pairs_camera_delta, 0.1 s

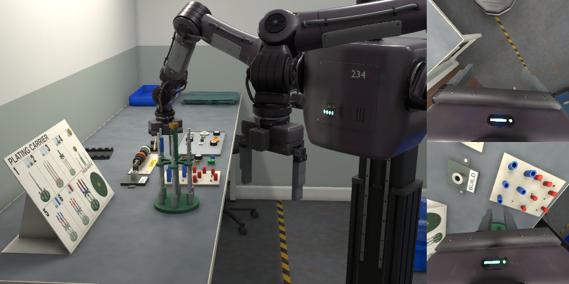R -163 39 1790, 2 96 28, 93 -12 35, 26. L 107 79 949, 2 96 28, 70 19 -69, 110. Base. Camera 659, -1 -96 -28

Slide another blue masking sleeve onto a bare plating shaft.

R: position x=+3 y=+16 z=+15 rotation rx=+0.5 ry=+0.9 rz=+0.5 | L: position x=+0 y=+0 z=+0
